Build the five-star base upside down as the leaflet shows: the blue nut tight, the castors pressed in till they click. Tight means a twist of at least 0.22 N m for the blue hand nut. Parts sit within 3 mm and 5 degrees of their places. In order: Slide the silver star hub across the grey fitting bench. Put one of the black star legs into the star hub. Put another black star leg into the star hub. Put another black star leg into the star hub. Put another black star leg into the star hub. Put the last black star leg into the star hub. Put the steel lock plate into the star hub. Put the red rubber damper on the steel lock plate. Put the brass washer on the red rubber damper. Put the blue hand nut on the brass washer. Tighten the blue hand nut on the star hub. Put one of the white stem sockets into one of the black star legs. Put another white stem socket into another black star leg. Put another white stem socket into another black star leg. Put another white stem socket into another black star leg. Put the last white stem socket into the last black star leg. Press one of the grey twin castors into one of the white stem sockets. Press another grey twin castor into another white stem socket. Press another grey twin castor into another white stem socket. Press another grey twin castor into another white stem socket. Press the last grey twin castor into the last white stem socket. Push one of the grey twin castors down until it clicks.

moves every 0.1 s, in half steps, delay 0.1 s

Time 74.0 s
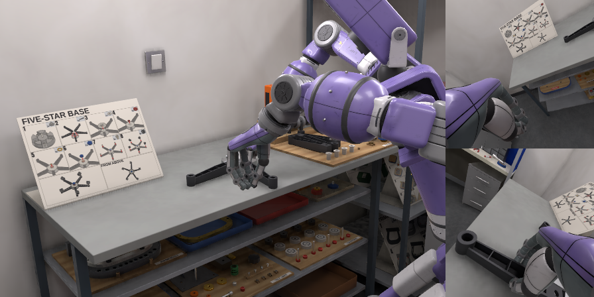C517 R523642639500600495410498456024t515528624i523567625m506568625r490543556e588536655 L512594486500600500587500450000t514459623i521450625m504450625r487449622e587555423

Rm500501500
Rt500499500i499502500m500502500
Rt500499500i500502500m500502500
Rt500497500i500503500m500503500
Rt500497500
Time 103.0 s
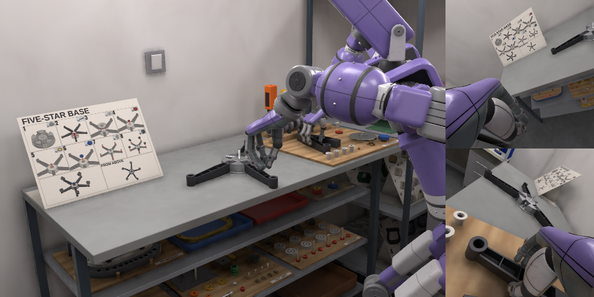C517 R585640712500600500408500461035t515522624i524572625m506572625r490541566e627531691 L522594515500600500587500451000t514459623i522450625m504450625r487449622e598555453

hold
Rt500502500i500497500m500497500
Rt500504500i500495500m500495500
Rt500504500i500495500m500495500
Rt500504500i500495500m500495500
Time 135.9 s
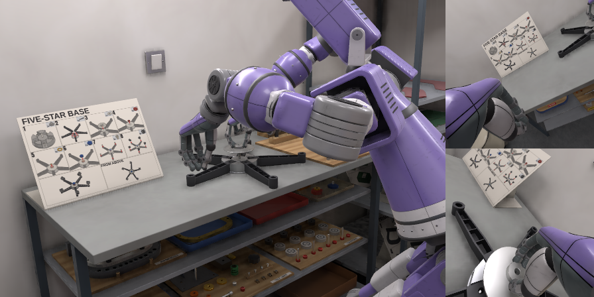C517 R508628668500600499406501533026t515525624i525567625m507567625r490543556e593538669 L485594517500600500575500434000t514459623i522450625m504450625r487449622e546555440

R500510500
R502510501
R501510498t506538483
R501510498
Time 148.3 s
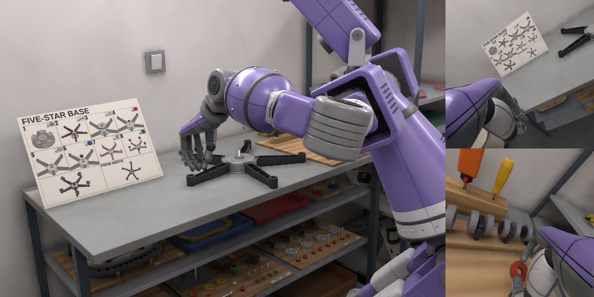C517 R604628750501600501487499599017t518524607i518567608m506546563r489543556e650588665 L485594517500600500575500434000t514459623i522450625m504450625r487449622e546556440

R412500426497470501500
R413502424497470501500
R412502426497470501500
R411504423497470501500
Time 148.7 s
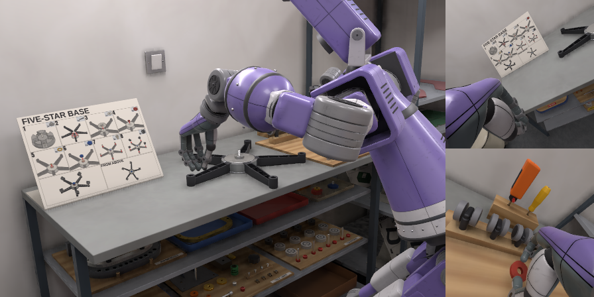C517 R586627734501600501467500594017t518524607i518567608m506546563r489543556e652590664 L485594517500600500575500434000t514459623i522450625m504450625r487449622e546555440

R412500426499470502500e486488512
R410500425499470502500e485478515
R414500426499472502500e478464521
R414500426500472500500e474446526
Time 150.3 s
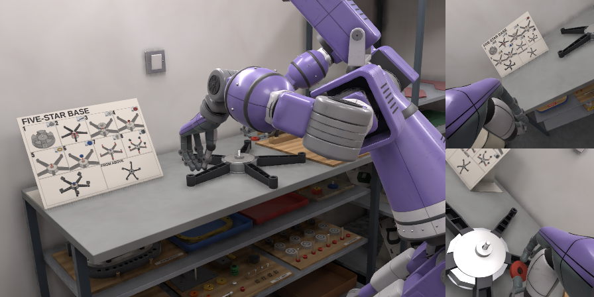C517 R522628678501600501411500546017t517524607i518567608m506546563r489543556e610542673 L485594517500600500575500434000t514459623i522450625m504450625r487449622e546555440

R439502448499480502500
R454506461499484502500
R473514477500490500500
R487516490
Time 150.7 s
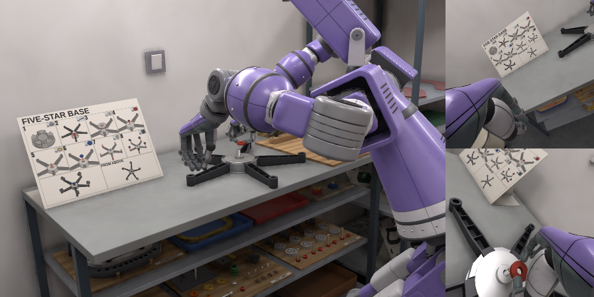C517 R510628668500600500406500534017t517524607i518567608m506546563r489543556e596539670 L485594517500600500575500434000t514459623i522450625m504450625r487449622e546555440

R497512497
R500504500499500502500
hold
hold
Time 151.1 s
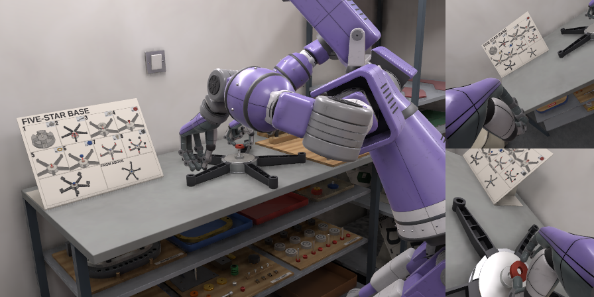C517 R509631668500600500406500533017t517524607i518567608m506546563r489543556e594540670 L485594517500600500575500434000t514459623i522450625m504450625r487449622e546555440

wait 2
R498502499498500499500
R496504500
R496508500498500499500
R497510501
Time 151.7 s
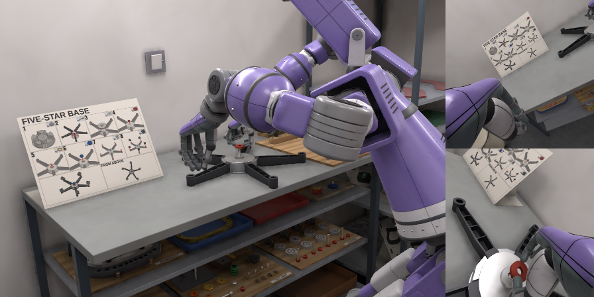C517 R509631668500600499406500533017t517524607i518567608m506546563r489543556e593540670 L485594517500600500575500434000t514459623i522450625m504450625r487449622e546555440

R500512500
R500512500
R500512500
R500512500
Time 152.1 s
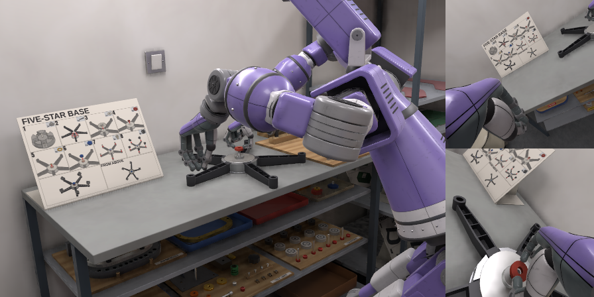C517 R508633668500600499406501533017t517524607i518567608m506546563r489543556e592542670 L485594517500600500575500434000t514459623i522450625m504450625r487449622e546555440

R500512500
R500512500
R500512500
R500510500
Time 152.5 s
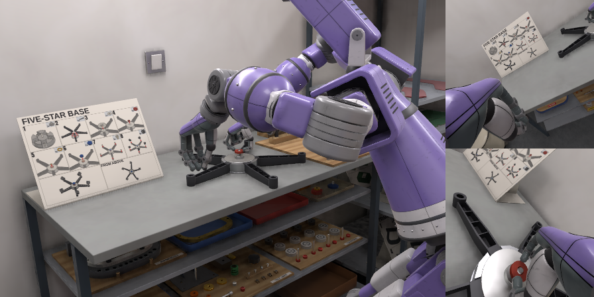C517 R508636668500600499406501533017t517524607i518567608m506546563r489543556e592544670 L485594517500600500575500434000t514459623i522450625m504450625r487449622e546555440

R500510500
hold
hold
hold
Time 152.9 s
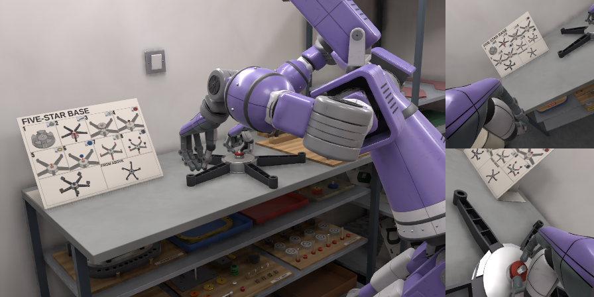C517 R508638668500600499406501533017t517524607i518567608m506546563r489543556e591545671 L485594517500600500575500434000t514459623i522450625m504450625r487449622e546555440

Rt499503499i500496499
Rt500501500i500499500
Rt500499500i500501500
Rt500498500i500502500
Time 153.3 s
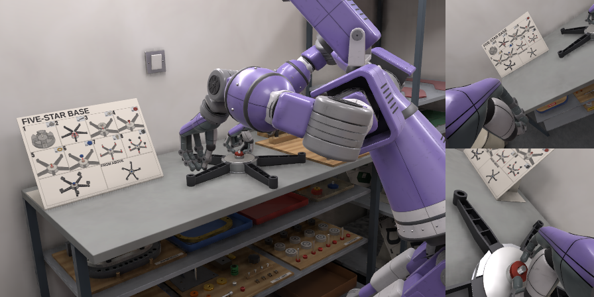C517 R508638668500600499406501533017t517524607i517567609m506546563r489543556e591545671 L485594517500600500575500434000t514459623i522450625m504450625r487449622e546555440

Rt500497500i500503500
Rt499494500i499507500m500499505r500498504
Rt499495499i499507499m500499506r501497506
Rm500500506r501498508
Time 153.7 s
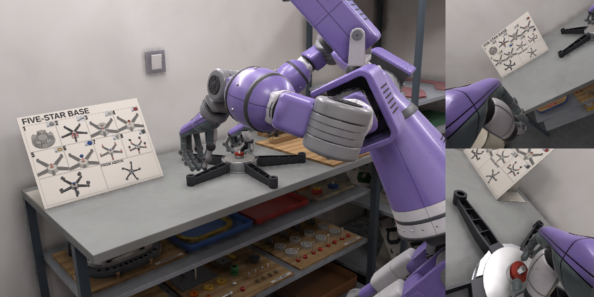C517 R508638668500600499406501533024t517519607i517573609m506545565r489542558e591545671 L485594517500600500575500434000t514459623i522450625m504450625r487449622e546555440

Rm500500506
Rm500499505r500500504
Rm500499504
Re495492496
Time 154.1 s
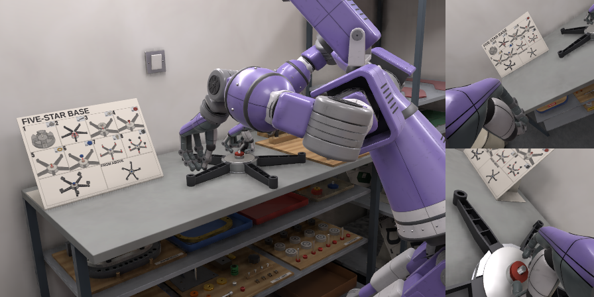C517 R508638668500600499406501533027t516518606i516576608m506544573r490540565e591545671 L485594517500600500575500434000t514459623i522450625m504450625r487449622e546555440

Rr500500501e489484491
R500496500e486476487
R500484500e492474488
R504468500e505468489
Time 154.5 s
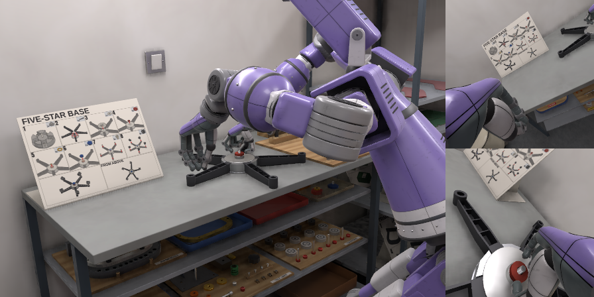C517 R508637668500600499406501533027t516518606i516576608m506544574r490540566e589542669 L485594517500600500575500434000t514459623i522450625m504450625r487449622e546555440

R520456500500496500500e522460490
R538450497500492500500
R569464497500488500500
R596480495500482500500
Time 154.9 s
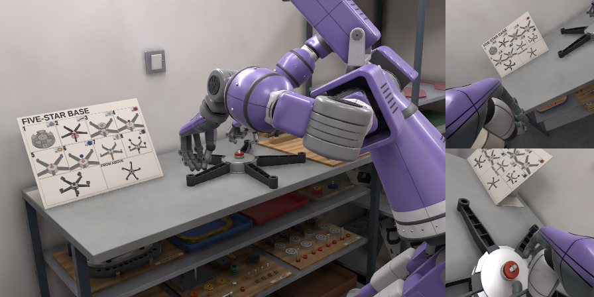C517 R514628667500600499404500529027t516518606i516576608m506544574r490540566e594534667 L485594517500600500575500434000t514459623i522450625m504450625r487449622e546555440

R612494493500478500500
R615500490499478497500
R616502488499478497500
R617502491501478498500
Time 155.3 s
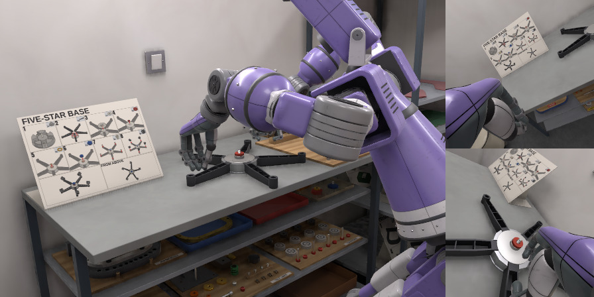C517 R536626666500600499401500515027t516518606i516576608m506544574r490540566e615531669 L485594517500600500575500434000t514459623i522450625m504450625r487449622e546555440

R618502494500478500500
R619502501501478498500
R616502508501478498500
R616502514501476498500e489442454
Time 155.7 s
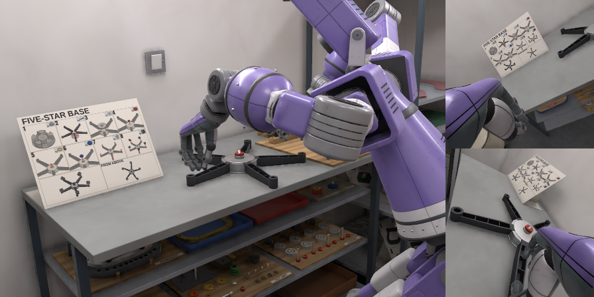C517 R561627665499600500400499499027t516518606i516576608m506544574r490540566e629522661 L485594517500600500575500434000t514459623i522450625m504450625r487449622e546555440

R616500523499476497500e499462467
R617500532499476497500e504480480
R613502541500476496500
R610502549502476496500
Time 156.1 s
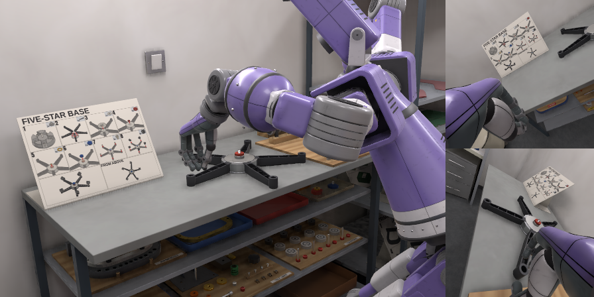C517 R584626670499600499402499482027t516518606i516576608m506544574r490540566e630514654 L485594517500600500575500434000t514459623i522450625m504450625r487449622e546555440

R607502556501476498500
R603502564501476498500e495522522
R597502569499476497500e492532529
R592500576499476497500e501542533
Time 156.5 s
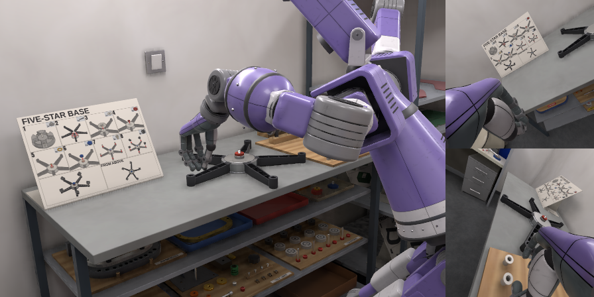C517 R605627682499600500406499466027t516518606i516576608m506544574r490540566e631516656 L485594517500600500575500434000t514459623i522450625m504450625r487449622e546555440

R588500579501476498500e513550536
R587502581501478498500e514558539
R587502582501478498500e505570544
R584504579501480498500e501580544
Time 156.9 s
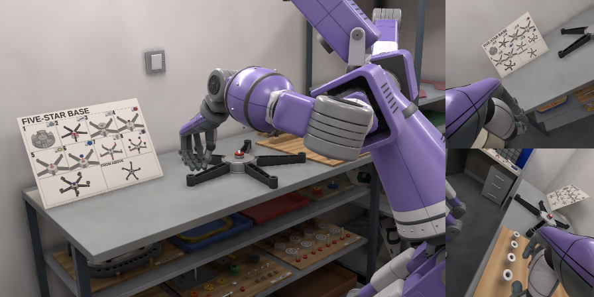C517 R626627701499600499414499449027t516518606i516576608m506544574r490540566e633530665 L485594517500600500575500434000t514459623i522450625m504450625r487449622e546555440

R575510573503480499500e502588540
R568522566503482499500e508602538
R549538549503488499500e509598530
R527548529500492500500e506584516
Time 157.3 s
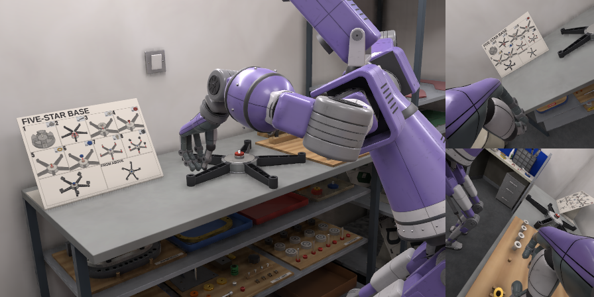C517 R639629713500600499421499439027t516518606i516576608m506544574r490540566e634545671 L485594517500600500575500434000t514459623i522450625m504450625r487449622e546555440

R512544514e505558509
R505532504e500530504 Le499500502
R501516503503500499500
hold
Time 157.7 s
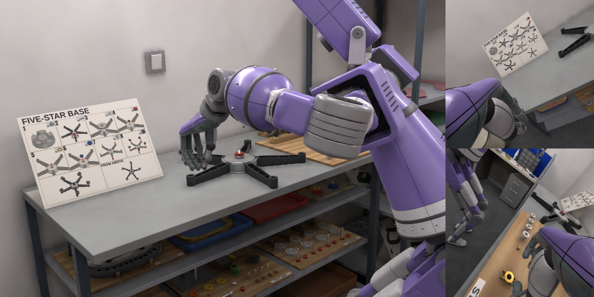C517 R642638715500600499422499437027t516518606i516576608m506544574r490540566e635558674 L485595517500600500575500434000t514459623i522450625m504450625r487449622e546555440

R499498502
hold
R500502500t500503500i500497500
R500508500t500505500i500495500
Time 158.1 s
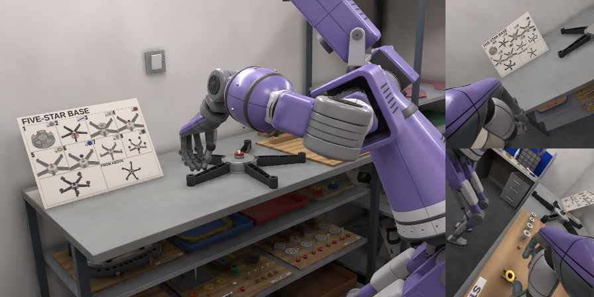C517 R642638716500600500422500437027t516518606i516576608m506544574r490540566e635558674 L485594517500600500575500434000t514459623i522450625m504450625r487449622e546555440

R500514500
R500522500t501503500i501495500e497518503
R500528500i501495500
R500532500
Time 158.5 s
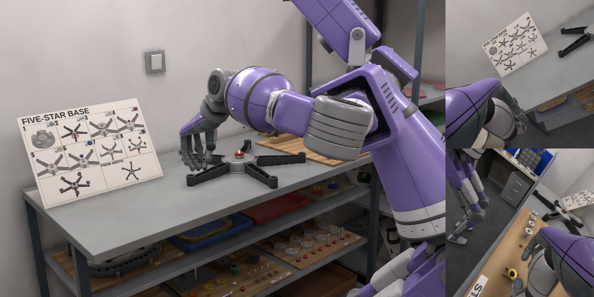C517 R642641716500600500422500437019t517523606i517570608m506544574r490540566e635561674 L485594517500600500575500434000t514459623i522450625m504450625r487449622e546555440

R500530500t500503500
R500524500t500503500e498520499
R500516500t500500499i500498500e496514500
Rt500502499i500496499m500500498r500500498e496508500
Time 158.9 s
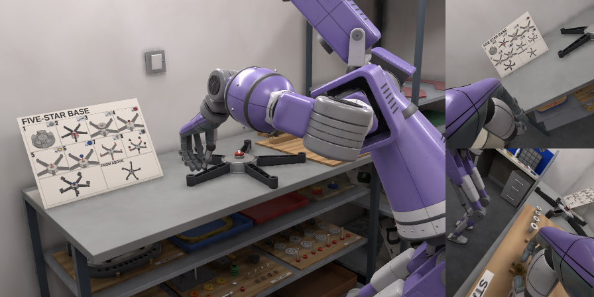C517 R642647715500600500422500437015t517525606i518567608m506544574r490540566e636566675 L485595517500600500575500434000t514459623i522450625m504450625r487449622e546556440

Rt500500499i500499500m500499500r500500499
Rt500502500i499502500m500500501r500500501
Rt500501501r500500501
Rt500502501i500497500
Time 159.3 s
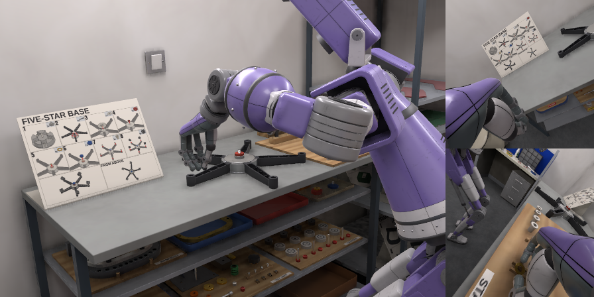C517 R642647716500600500422500437013t517527606i517566607m506543574r490540566e635567675 L485594517500600500575500434000t514459623i522450625m504450625r487449622e546556440

Rt501504500
Rt501505500i501495500
Ri501495500
Ri501495500
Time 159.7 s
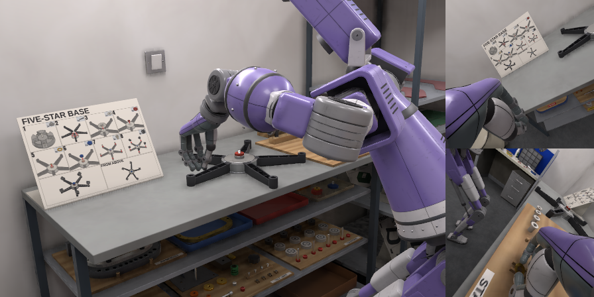C517 R642647716500600500422500437007t518531606i518562608m506544574r490540566e635567675 L485594517500600500575500434000t514459623i522450625m504450625r487449622e546556440

Rt500498500i500499500
Rt500500498i500498498m500500498r500500498
Rt500502498i500497498m500500497r500500497
Rt500504499i500495498m500500497r500500497
Rm500500497r500500497
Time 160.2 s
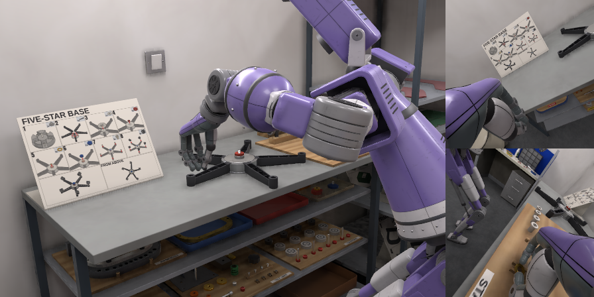C517 R641647715500600500422500437007t518531605i518561608m506544573r490540564e635567675 L485594517500600500575500434000t514459623i522450625m504450625r487449622e546556440

Ri501495498m500500497r500500497
Rm500500497r500500497
R500498500m500500497r500500497
R500486500
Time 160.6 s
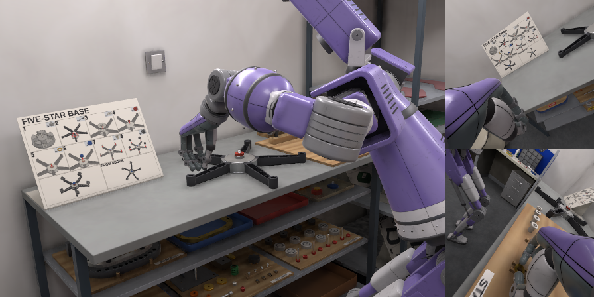C517 R641647715500600500422500437006t518531606i518561608m506544569r490540560e635567675 L485594517500600500575500434000t514459623i522450625m504450625r487449622e546556440

R498472499m500500497r500501498
R489454495500502500500
R477440492
R454438485500504500500m500501499r500501499
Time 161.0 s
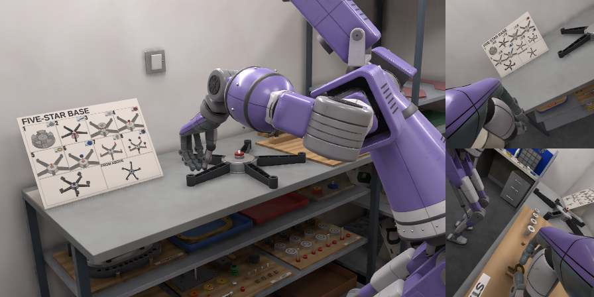C517 R641642715500600500422500437006t518531607i518561608m506544565r490541558e633561675 L485594517500600500575500434000t514459623i522450625m504450625r487449622e546556440

R432446475500508500500
R414464468498510499500
R404478466498510499500
R397490465498510499500
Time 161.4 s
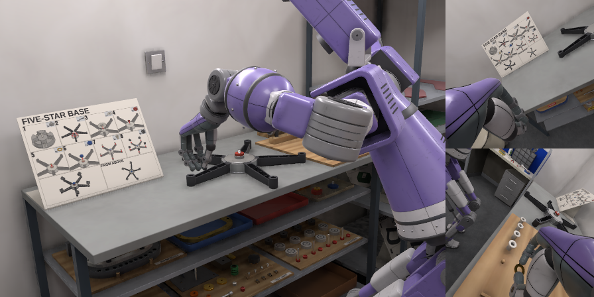C517 R628631711500600501419500441007t518531607i518561608m506545564r490542557e621543673 L485594517500600500575500434000t514459623i522450625m504450625r487449622e546556440

R396496464499512502500e434454481
R398500463499512502500e455458479
R398502463497510501500e486456477
R397500465499510502500e500460478
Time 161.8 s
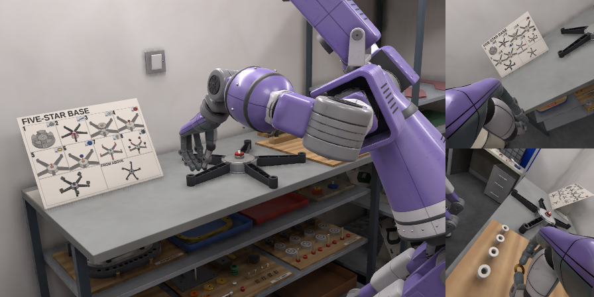C517 R606630703500600500414500448007t518531607i518561608m506545564r490542557e608532669 L485595517500600500575500434000t514459623i522450625m504450625r487449622e546556440

R397498465500510500500e500464480
R398500463500510500500e501472483
R397498465500510500500e499480487
R400500464499510502500e498486490
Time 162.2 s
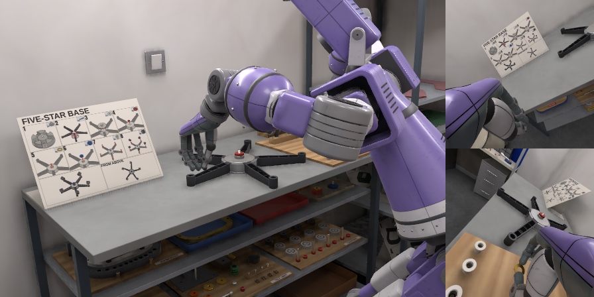C517 R585630695501600500411501455007t518531607i518561608m506545564r490542557e608525665 L485594517500600500575500434000t514459623i522450625m504450625r487449622e546555440

R397498465499512502500e491490492
R397498465499512502500e487496495
R399500466500510500500e476500496
R398500463502510501500e473502497
